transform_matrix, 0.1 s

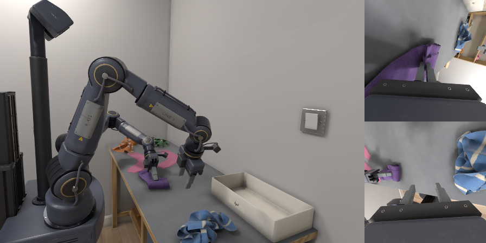R 437 -256 911, 0 42 -91, 0 -91 -42, 53. L 430 41 789, -7 -78 -62, -5 -62 79, 5. Base. Camera 94 -906 1231, 44 89 -14, 90 -44 4
right matrix: 1.000 0.002 0.003 0.437 0.001 -0.909 0.416 -0.256 0.003 -0.416 -0.909 0.911; gripper: 0.053
left matrix: 0.996 -0.052 -0.067 0.430 -0.085 -0.617 -0.783 0.041 -0.001 0.786 -0.619 0.789; gripper: 0.005
base: 0.000 0.000 0.000

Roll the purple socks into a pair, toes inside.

right matrix: 1.000 0.002 0.002 0.437 0.001 -0.909 0.417 -0.256 0.003 -0.417 -0.909 0.911
left matrix: 0.996 -0.051 -0.067 0.429 -0.085 -0.616 -0.783 0.038 -0.001 0.786 -0.618 0.793; gripper: 0.045
